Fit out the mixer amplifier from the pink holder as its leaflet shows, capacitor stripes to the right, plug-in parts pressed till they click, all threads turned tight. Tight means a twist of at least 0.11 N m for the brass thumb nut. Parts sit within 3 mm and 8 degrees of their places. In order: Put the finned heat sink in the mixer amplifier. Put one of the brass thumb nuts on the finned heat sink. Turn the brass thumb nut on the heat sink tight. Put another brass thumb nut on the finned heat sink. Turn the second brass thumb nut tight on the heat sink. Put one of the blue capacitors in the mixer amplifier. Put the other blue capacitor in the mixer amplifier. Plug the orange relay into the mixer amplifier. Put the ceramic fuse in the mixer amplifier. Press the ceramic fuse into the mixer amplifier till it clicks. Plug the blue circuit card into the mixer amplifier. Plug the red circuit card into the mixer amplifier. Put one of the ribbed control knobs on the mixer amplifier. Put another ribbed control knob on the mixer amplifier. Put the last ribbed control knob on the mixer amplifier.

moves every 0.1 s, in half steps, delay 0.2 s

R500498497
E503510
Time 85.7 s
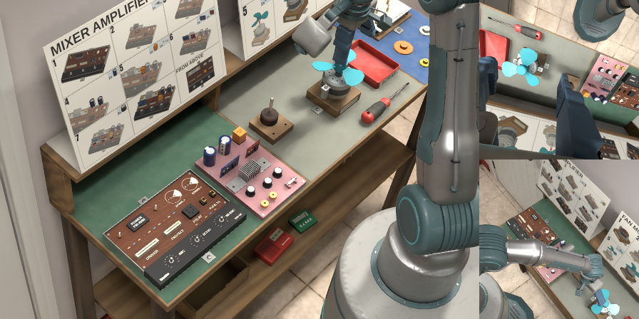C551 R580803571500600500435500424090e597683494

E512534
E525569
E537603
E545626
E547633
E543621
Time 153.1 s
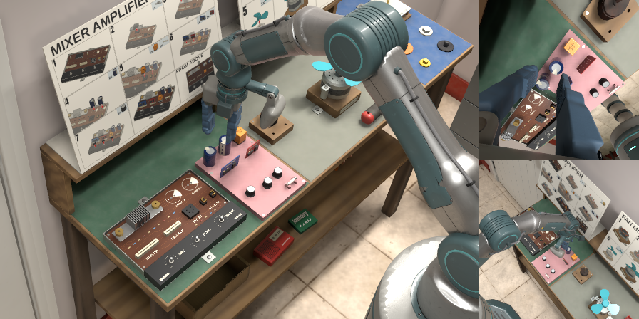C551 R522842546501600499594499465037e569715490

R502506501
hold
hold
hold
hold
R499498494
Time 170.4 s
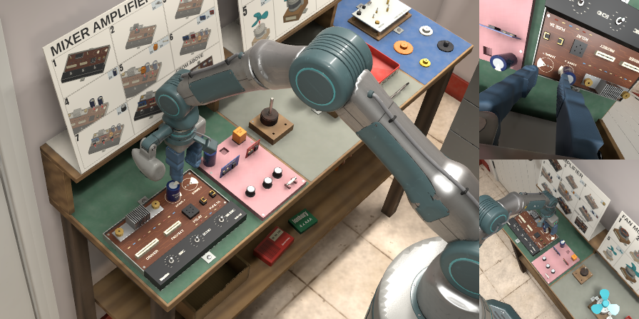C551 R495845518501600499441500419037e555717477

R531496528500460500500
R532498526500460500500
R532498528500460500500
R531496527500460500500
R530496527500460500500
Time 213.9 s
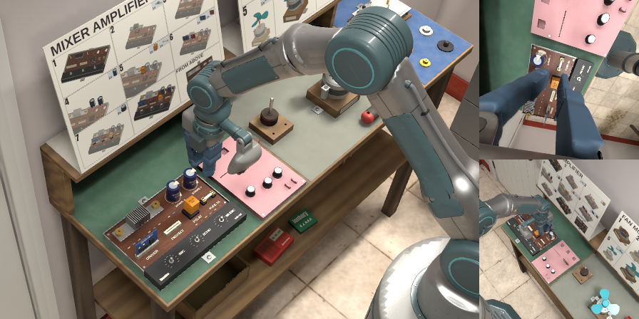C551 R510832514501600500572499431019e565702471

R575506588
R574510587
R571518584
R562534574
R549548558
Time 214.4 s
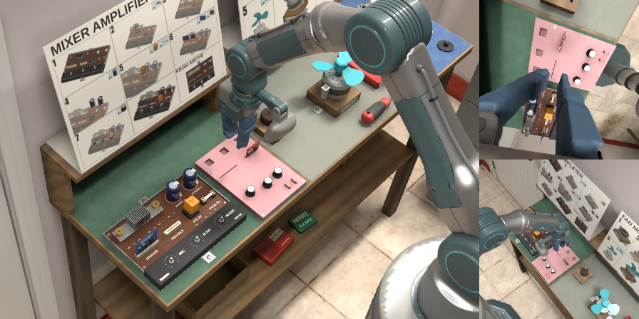C551 R529834536501600499572499431019e574703483

R527552532
R511544512
R501526499
hold
hold
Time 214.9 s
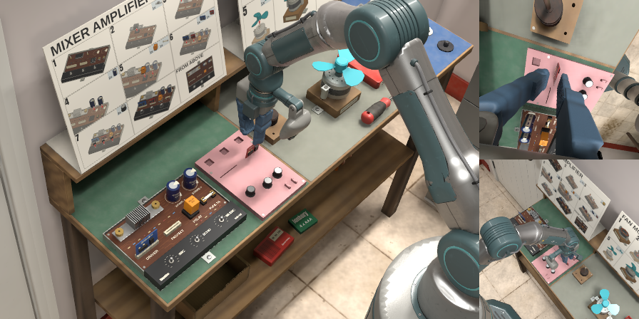C551 R537846546501600499572499431019e577711493

hold
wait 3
R499498496
hold
hold
hold
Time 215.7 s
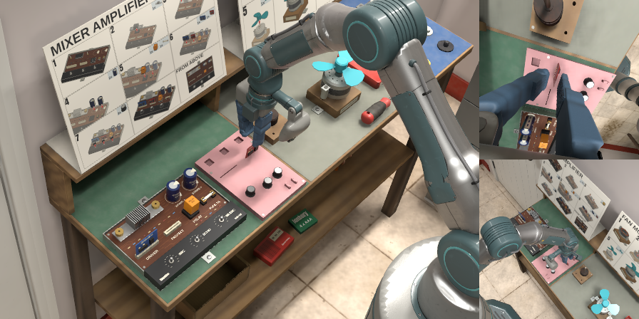C551 R537846546501600500572499431019e576712493

R501504499
R500512497
R502522496
R500524497
R501526499
R501526499
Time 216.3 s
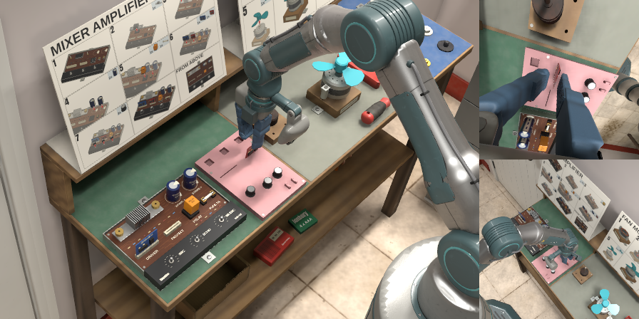C551 R537849546501600500572499431019e575713494

R503528497
R500526497
R499520499
R497510500
R499502501
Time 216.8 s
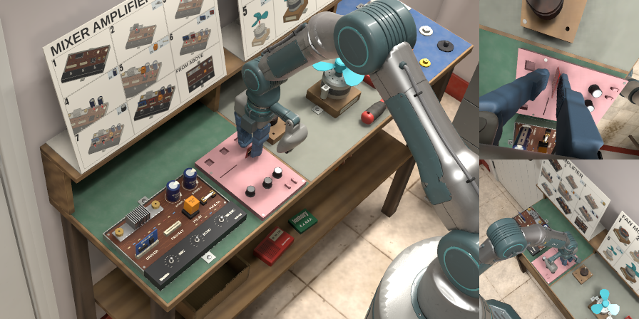C551 R537857546501600500572499431019e573719497

R500500500
hold
hold
hold
R500496497500500500481
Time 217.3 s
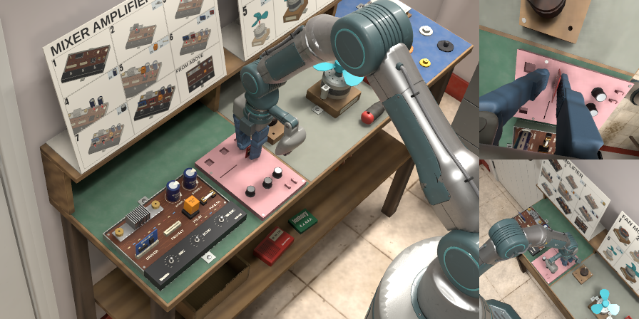C551 R537858546501600500572499431019e573719497

hold
hold
hold
hold
hold
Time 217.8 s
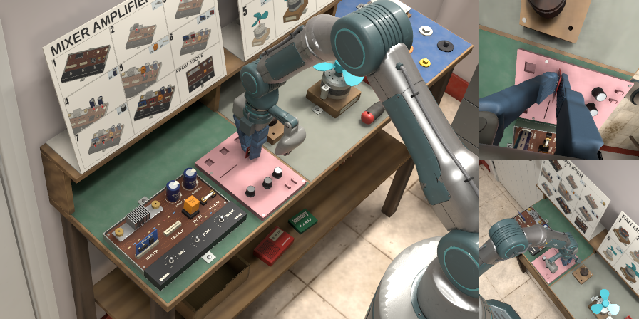C551 R537858546501600500572499431004e573719497

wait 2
R500474497
R497446494
R488422478
R473420460
R452438435
R437462419500500500500
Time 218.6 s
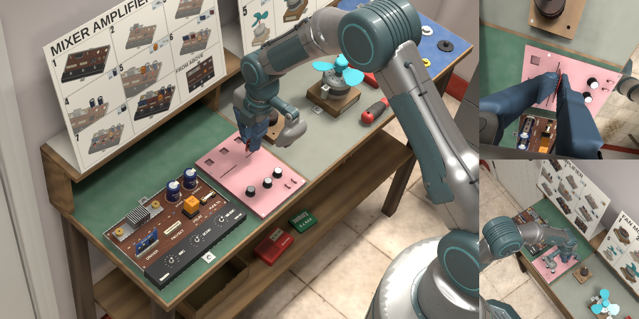C551 R535848544501600500572499431004e574713494

R432482408
R432486408
R433492406
R432494408
R432498408
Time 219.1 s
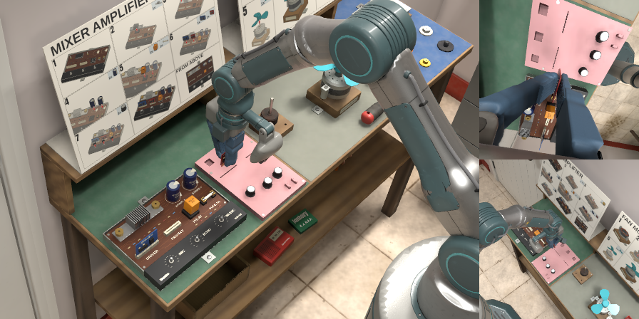C551 R517840522501600501572500431004e567706478

R432500408
R433506409
R434510411
R440524419
R449536432
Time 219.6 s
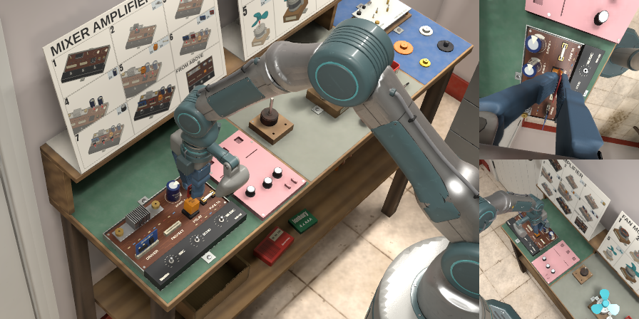C551 R500842499502600501572499431004e557707466

R469544458
R488540481
R502524496
hold
R504498502
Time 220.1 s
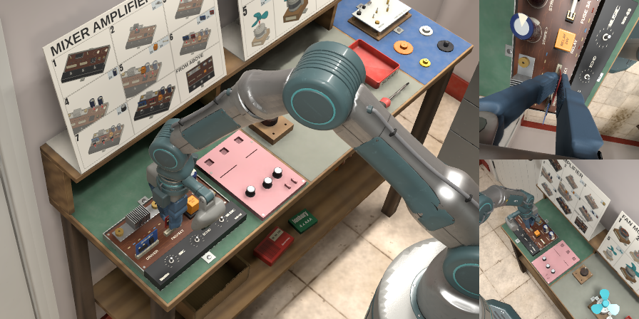C551 R492851489501600500572499431004e550713462

hold
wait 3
R504496502
hold
hold
R503498500
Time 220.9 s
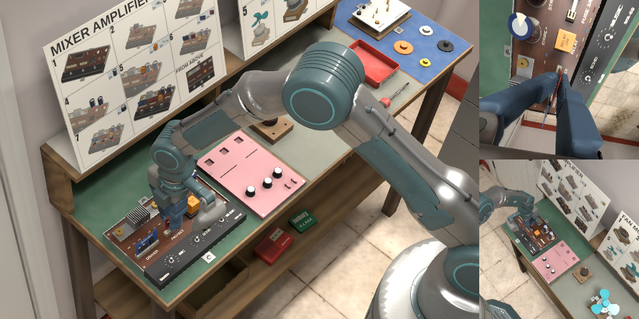C551 R493851490501600500572499431004e550714463

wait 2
R503502500
R503508500
R503512500
R503510500
R503512500
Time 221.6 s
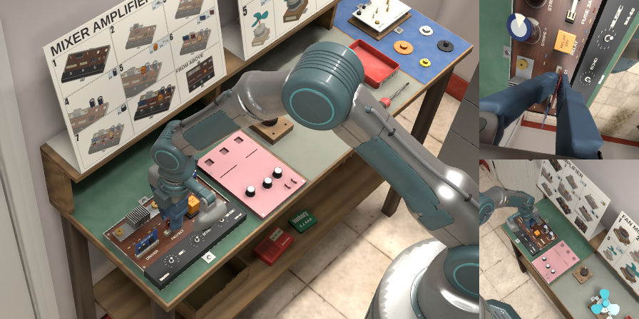C551 R493852490501600500572499431004e549715463

R503516500
hold
hold
hold
hold
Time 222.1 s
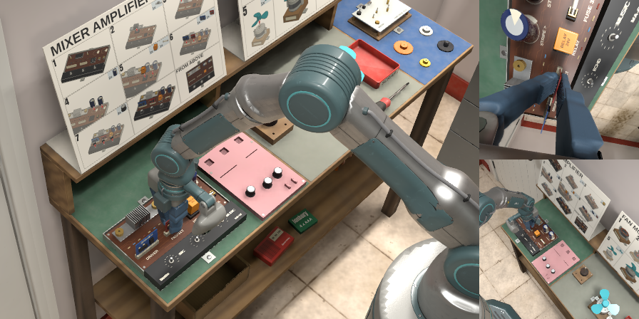C551 R493855490501600500572500431004e548716463

R503508500
R503512500
R503516500
R503516500
R503518500
hold
